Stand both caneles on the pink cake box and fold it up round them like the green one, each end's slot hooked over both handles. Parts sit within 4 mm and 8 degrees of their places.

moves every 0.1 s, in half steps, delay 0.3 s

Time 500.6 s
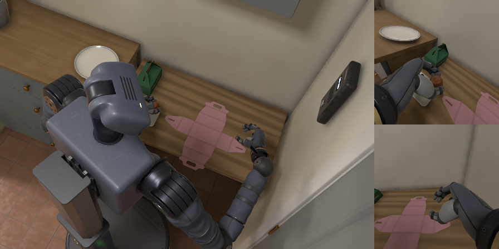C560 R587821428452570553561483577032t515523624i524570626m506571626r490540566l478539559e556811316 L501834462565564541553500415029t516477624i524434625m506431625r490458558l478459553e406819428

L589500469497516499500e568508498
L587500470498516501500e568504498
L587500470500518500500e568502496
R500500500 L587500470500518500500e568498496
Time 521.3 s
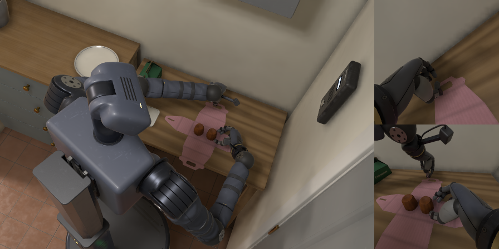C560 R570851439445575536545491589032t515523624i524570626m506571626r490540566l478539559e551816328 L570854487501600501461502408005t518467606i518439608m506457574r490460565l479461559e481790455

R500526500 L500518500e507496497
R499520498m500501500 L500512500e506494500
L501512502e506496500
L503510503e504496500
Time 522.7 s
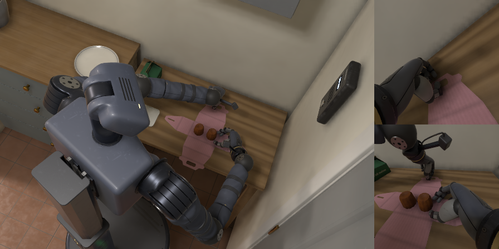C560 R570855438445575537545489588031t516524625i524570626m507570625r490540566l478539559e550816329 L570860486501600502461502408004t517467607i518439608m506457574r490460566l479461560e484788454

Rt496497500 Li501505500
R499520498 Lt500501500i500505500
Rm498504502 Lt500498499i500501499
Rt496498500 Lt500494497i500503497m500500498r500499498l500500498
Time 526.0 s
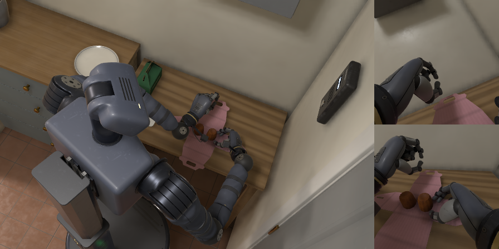C560 R570855438445575538546489588031t516524624i524570626m507570625r490540566l478539559e550816329 L565832472564546562481587455002t518467607i520445608m506455563r490457556l478458551e464797462

Lm500500506r500500503l501502506
Lm500501505r500500502
Rm499511504 L501500502t500501500i500499500m500501504r500500502l501501504
Rt492495500 L490486498r500500502
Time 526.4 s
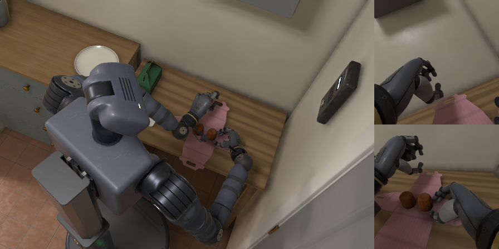C560 R570855439445575538546489588031t516524624i524570626m506570625r490540566l478539559e550816329 L565832473564545562481587455011t518471607i518435608m506455569r490459561l478460555e464797462

L480472493t499502500i499498500m500500501r500500502
L479468491m500500501r500500502
Rt493495500m498510503 L482472494t500501500r500500502
L492484497
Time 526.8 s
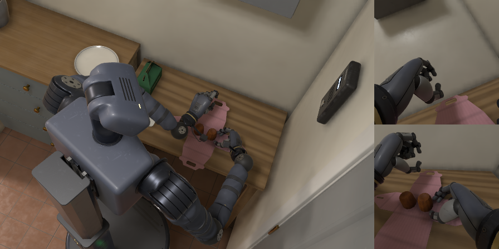C560 R570855439445575538546489588032t515524624i524570626m507571625r490540566l478539559e550816329 L563829472564546562481587455012t518472607i518434608m506457573r490459563l479461559e463796463

L500496500
hold
Rt493494500
hold
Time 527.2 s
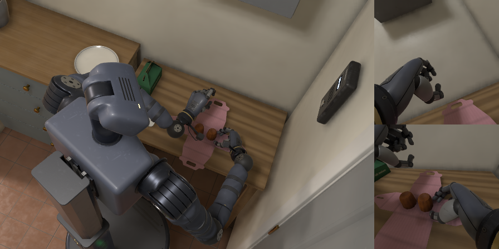C560 R570855439445575538546489588032t515523624i524570626m506571626r490540566l478539559e550816329 L560824470564546562481587455014t517473607i517433608m506457574r490459565l479461559e459795467

hold
hold
Rt494494500
Rm499509502 L504504505
hold
Rt494494501
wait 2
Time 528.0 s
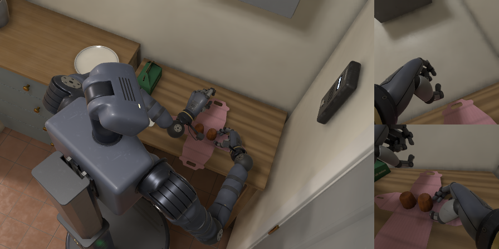C560 R570855439445575538546489588032t515523624i524570626m506571625r490540566l478539559e550816329 L560824470564545562481587455014t517473607i517433608m506457574r490459565l479461559e459795467

Li500500501
Rm500506502 Lt501504507i499494509
Rm500505502 Lt501517515i498480516
Lt499527517i498468514
Rm499504502 Lt499532510i500472507
Rt493494500 Lt499524502
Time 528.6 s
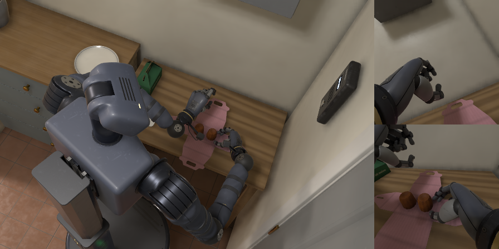C560 R570855439445575537546490588033t515523625i524570626m506573626r490540566l478539559e550816329 L560824470564545562481587455017t518475610i516429614m506457574r490459565l479461559e459795467

Rm499503502 Lt498513499i500492499
Lt498506499
hold
Rm499503501
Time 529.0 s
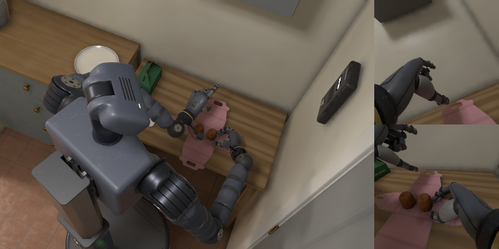C560 R570855439445575537546490588033t515523625i524570626m507573626r490540566l478539559e550816329 L560824470564545562481587455067t517509624i516397624m506457574r490459565l479461559e459795467

L498502494498502501500e502496504
Rt493495499m499502501 L486498478491504499500e490498508
L474494459482508499500e477504507
L461494438476510499500e466508508
Rt493496500m499501502 L452492427472512496500e463510505
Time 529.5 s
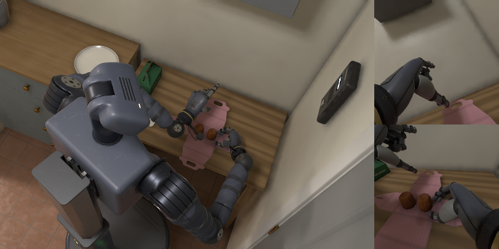C560 R570855439445575537546489588033t515523625i524570626m507572626r490540566l478539559e550816329 L559824470564546562481587455072t515512623i515394624m506457574r490459565l479461559e459795467

Rt495495500m499501501 L447490420471514497500e462512503
Rt499503500i500497499m500497500r500500499 L447492420469514498500e463514500
Rt500510498i500495498m500494498r500500497l501500497 L447502420469514498500e465518493
Rt501514498i499493498m499493498 L450514421469514498500e467522488
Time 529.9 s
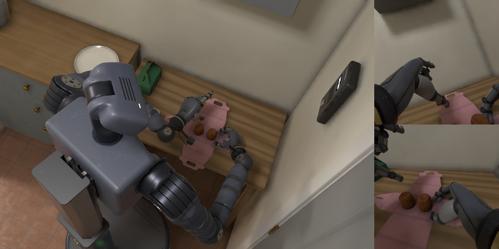C560 R570855439445575538546489588034t515522624i524570626m506572625r490540566l478539559e550816329 L551822456569554548478579442072t515512623i515394624m506457574r490459565l479461559e452796469

Rt500512498i499496499r500500497 L451528425471514497500e466524482
Rt499494502i500505501m499499501r500500502l500500502 L452542427472512496500e467526479
Rt499490502m498500501r500500502l500500502 L455550428473512498500e468526476
L462560436478512498500e472526475
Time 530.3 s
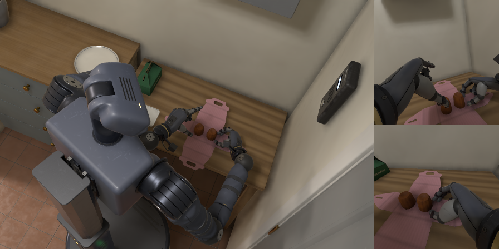C560 R570855439445575538546489588024t516529623i523566624m508571625r490540564l479539557e550817329 L539823437574562526472563428072t515512623i515394624m506457574r490459565l479461559e444800467

Rt499493501m498499501r500500501l500500501 L479576450486510497500e484524472
Rt498494501 L498590468494506496500e498524468
Rt498494501 L512590486501502497500e510522468
Rm498498502 L523574503504500498500e516516476
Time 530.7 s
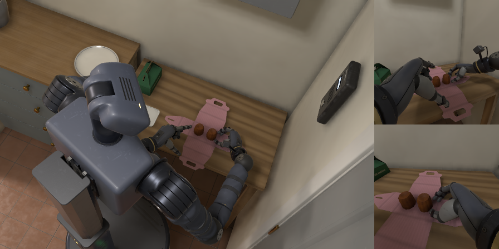C560 R570855439445575538546489588028t516527624i523570625m507572625r490540565l479539559e550817329 L529833421577564507467549419072t515512623i515394624m506457574r490459565l479461559e438806462

Rt497494501 L531542522504500498500e517502493
L531508533e513490510
Rt497495500 L526476532e507484523
L520454528e503480529
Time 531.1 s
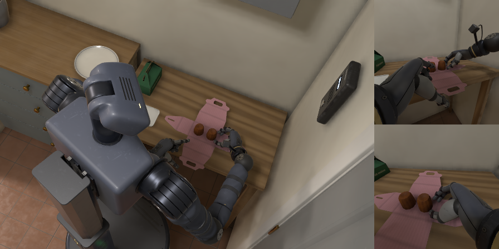C560 R570855439445575538546489588031t517525624i523570625m507571625r490540566l479539559e550817329 L530852416579561504466549420072t515512623i515394624m506457574r490459565l479461559e439811455

Rt497496500 L514440524e500478530
Rt496496500 L514434529t500498501e498474531
Rt496497500m498498500 L518434538t499496501e499470535
L521438550e499466539
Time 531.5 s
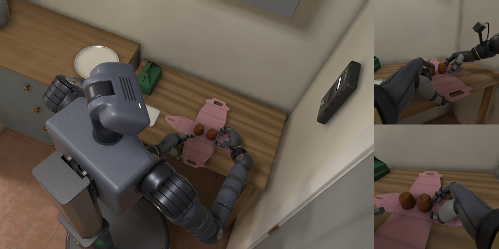C560 R570855439446575538546488588033t516522624i523570625m507571626r490540566l479539559e550817329 L536848423579561504466550420074t515514622i515394624m506457574r490459565l479461559e441808459

L525442559t499495502e497462540
Rt496498500 L529452566498500501500t499495502e496458538
L532466571496500502500e496458536
Rt496498501 L533478575493500503500t499497501e494460533
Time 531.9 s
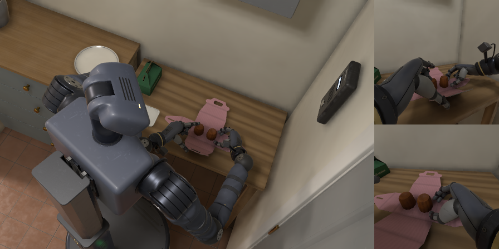C560 R570855439446575538546488588034t515522624i523570625m506571626r490540566l479539559e550817329 L539833430579561504466550420075t516515622i515394624m506457574r490459565l479461559e441801467

L533492573491500504500t499499500e494466528
Rt496499501 L530506568491500504500e496472521
L525520561491500504500t499500500e499482513
L522532554493500503500t499500500e500490506
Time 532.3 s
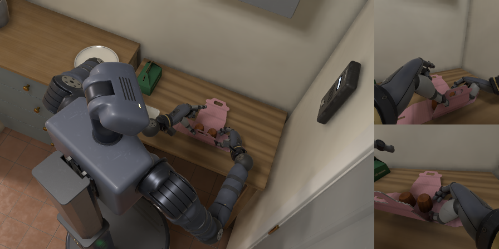C560 R570855439445575538546489588034t515522624i523570625m506571626r490540566l479539559e550816329 L545825445578563502465546419070t515510624i515394624m506457574r490459565l479461559e440792475

Rt496498499m499497499 L517540541493500505500
L514542529493500505500
Rt496499499 L510540518493500503500
L505532511494500502500
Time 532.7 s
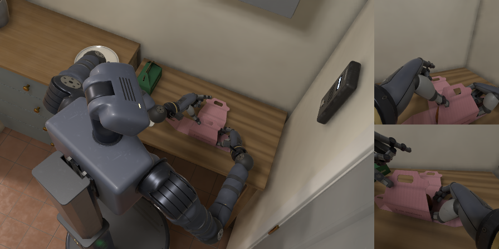C560 R570855439445575537545489588033t516523625i523570625m506571626r490540566l479539559e550816329 L551829458576565498464540416071t515512623i515394624m506457574r490459565l479461559e439788478

Rt495499500 L502518506
Rm499496500 L503508503
hold
Rt495500500 Lt499500500
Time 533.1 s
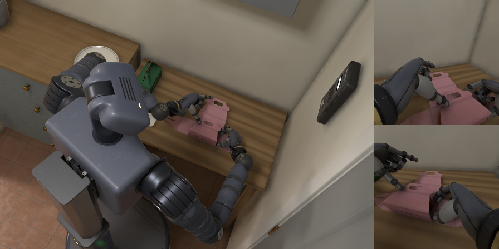C560 R570855439445575537545489588033t516522624i523570625m506571625r490540566l479539559e550816329 L553837463575566494463534414071t515512623i515394624m506457574r490459565l479461559e440789477

hold
hold
hold
hold
Rm499495499 L502500499t499501500
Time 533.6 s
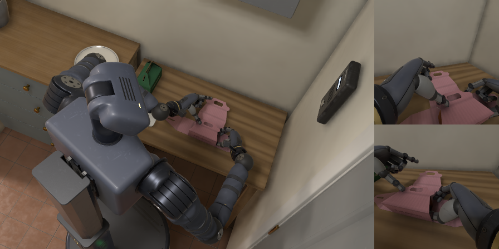C560 R570855439445575537546489588033t516523625i523570625m506571625r490540566l479539559e550816329 L553838463574567494463534414071t515512623i515394624m506457574r490459565l479461559e440789477

Rt494500499
L501502502
hold
hold
Rt494501500m499494500 L492482497496500502500e494486511
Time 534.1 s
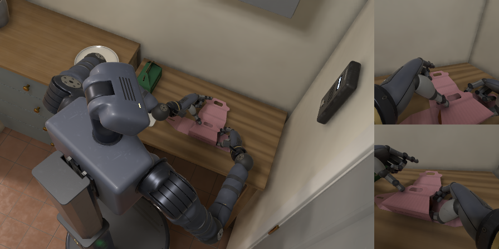C560 R570855439445575538546489588033t516523624i523570625m506571625r490540566l479539559e550816329 L553837462574566494463534414072t515512623i515394624m506457574r490459565l479461559e440789477

Rt494502500 L479464496491500504500e482474520
L460464512483500507500e460460528
L450472531475500513500
L469488545469500515500t500500501
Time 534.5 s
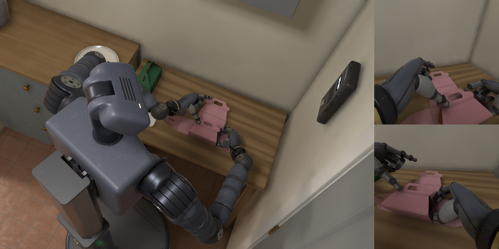C560 R570855439445575538546489588034t515522624i523570625m506571625r490540566l479539559e550816329 L551834462574567493462532413072t515512623i515394624m506457574r490459565l479461559e439788478

Rm499494499 L497500551467500514500
Rt494502499 L520508552467500514500
L529510553467500514500e528448521
L530512552466500516500e536444520
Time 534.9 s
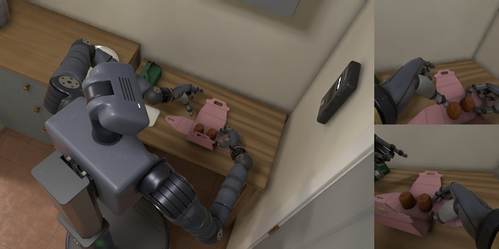C560 R570855439445575538546489588033t515523625i523570625m506571626r490540566l479539559e550816329 L543830468568571479461511409072t514512623i515394624m506457574r490459565l479461559e430778484

L530516552468500516500e547446515
L533536543468500516500e561456507
Rt493503499 L537554532469500513500e579470497
L536564513476500510500
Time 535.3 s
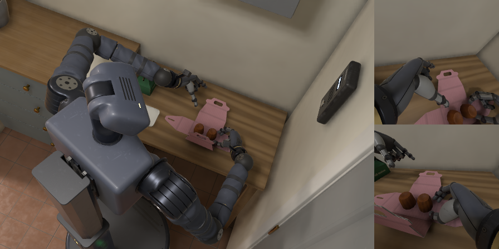C560 R570855439445575538546489588033t515522624i523570625m506571626r490540566l479539559e550816329 L548832479560570461461483409072t515512623i515394624m506457574r490459565l479461559e435768488

Rm499494498 L529562492484498509500
L518542471490498506500
L508514458
Rt493503500 L499482457498500501500
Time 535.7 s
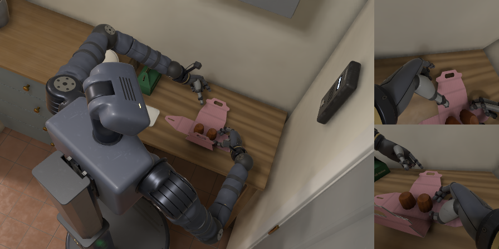C560 R570855439445575538546489588033t515522624i523570625m506571625r490540566l479539559e550816329 L555843484554565447463462415072t515512623i515394624m506457574r490459565l479461559e450761488

Rm499496499 L496460460498500501500
Rm499496500 L490448461e477480512
L485446454e477478512
Rm500498500 L480450448i500502501e470484510
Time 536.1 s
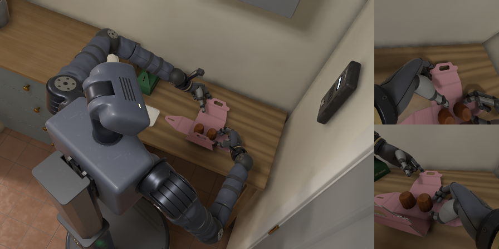C560 R570855439445575537546490588031t515524624i523570625m506569624r490540566l479539559e550816329 L556844475553564445464458417072t515512623i515394624m506457574r490459565l479461559e453765486

Rm500499500 L475456439e473492507
L472468432504502498500i500503501e476504504
Rt492501499m499500501 L470480428509504496500e480516500
L471490436513510495500e482518499
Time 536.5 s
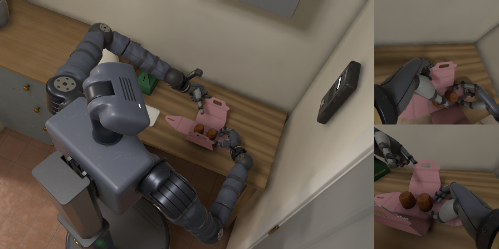C560 R570855439445575537546490588030t516524625i523570625m506568624r490540566l479539559e550816329 L552831464554564445464459416073t515512623i516393623m506457574r490459565l479461559e447761489

L472500449514516492500e481518497
Rt492500499m500501501 L474514452516516491500e482528494
L475524454516512491500t500499501i499502501e487538490
Rm500502501 L481532460516506491500
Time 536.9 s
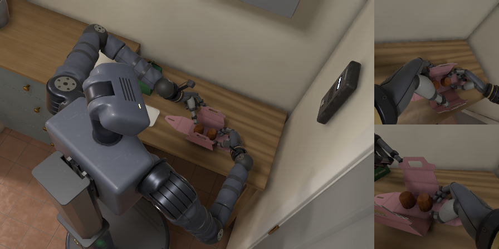C560 R570855439445575537546490588030t516524625i523570625m506568624r490540566l479539559e550816329 L545827449553567448459467415071t515512623i515395624m506457574r490459565l479461559e442763489

Rt491500499m500502502 L488536466518500490500t500497501i499505502
Rt491499499 L493540473516496491500i499505501
Ri501502501m500502502 L498540479512494493500t500497501i500502501
Ri501503501m499503502 L501538487510492494500i500502501
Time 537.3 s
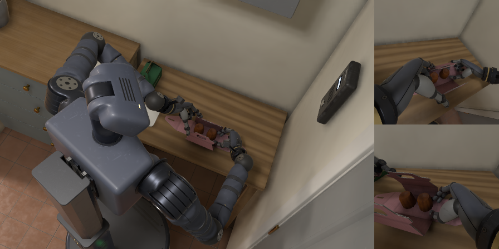C560 R570855438445575537546489588029t516525624i523569625m506569624r490540566l479539559e550817329 L540832440555570453451482415070t515511623i515396624m506457574r490459565l479461559e439771487

Rt491498500 L501532493507492497500e509530481
Rm499504502 L503520497504494498500e509514490
L504510500
Li500501500
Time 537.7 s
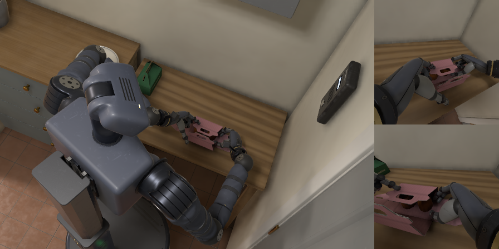C560 R570855438445575538546489588030t515524624i524570626m506569625r490540566l479539559e550817329 L539840436561571463454493411066t515508624i515398625m506457574r490459565l479461559e440783481

Rt491497500i500502500m500505503
Li499499500
hold
Rt491496500m500506503 Li499496499
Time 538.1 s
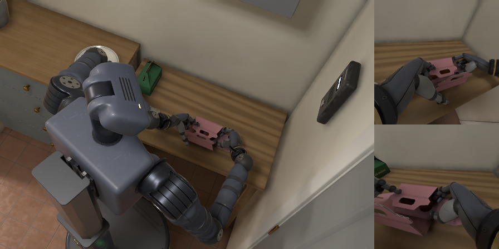C560 R570855438445575537546490588030t515525624i524570626m506569625r490540566l479539559e550816329 L539841436562571465456495410064t515508624i515402626m506457574r490459565l479461559e441785480

Ri500500499
Rm500507502 Li499498499
Ri500499500 Lt500501500i499498499
Rt490496499m499508502 L504496505500498500500t500502499i500496498
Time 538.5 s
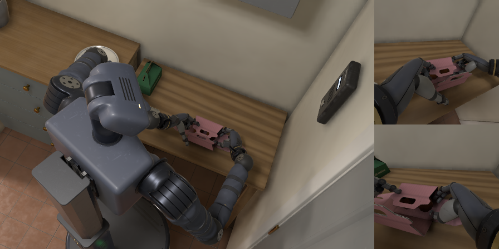C560 R570855438445575538546490588031t515524624i524572626m506568625r490540566l479539559e550816329 L539841436562571465456495410065t515508624i515399625m506457574r490459565l479461559e441785480

Rt490495499 L508488508502496499500t500501500i500495498
Rm499508503 L511482511504494498500t500504499i500491497
Rm500508503 L512482512504494498500t500503499i500490496
Rt491494500m500509503 L514482524504496498500i500491496
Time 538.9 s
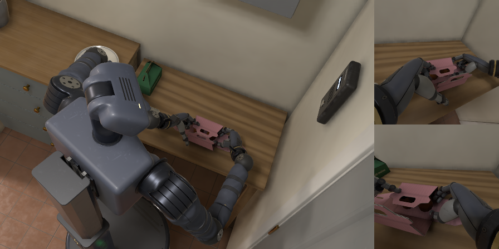C560 R570855438445575537546490588030t515525624i524571626m506569625r490540566l479539559e550816329 L540840436562571466457495410066t515509624i515400625m506457574r490459565l479461559e441785480

L520484537504498498500e505480511
L526488556e502470516
Rm500510504 L533492573498498501500e499468518
L533496573496500502500i500499500e499472513
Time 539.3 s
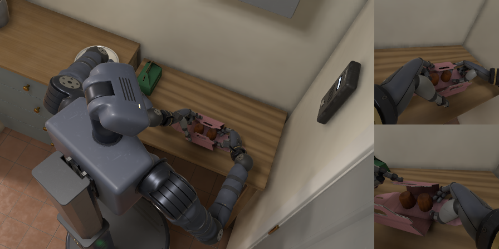C560 R570855438445575537546490588030t515524624i524571626m506569625r490540566l479539559e550816329 L542836440565571471460499408072t515512623i515393623m506457574r490459565l479461559e442784480

L527502560494500502500t500498501i500501501e500478511
Rt491493501m500511504 L515502537t500485502i500510502
L505502511499500503500t500483501i500513502
L500500496t500486501i500512501
